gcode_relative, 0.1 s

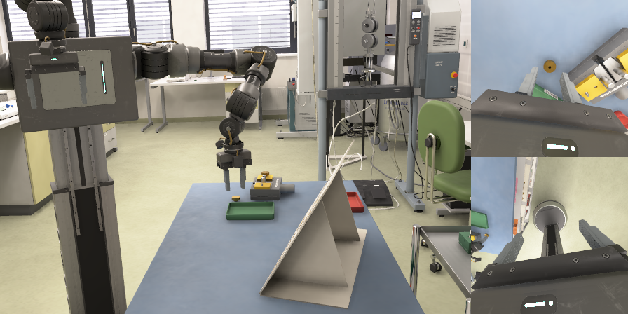R 379 -80 413, 0 0 -100, 0 -100 0, 110. L 243 461 56, 0 1 -100, 7 100 1, 44. Base. Camera 1673 -184 562, -88 40 -25, 42 90 -4

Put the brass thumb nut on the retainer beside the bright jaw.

T2 G91 G1 X0.2 Y-0.7 Z0.1 A0.0 B0.0 C0.0 S41.5
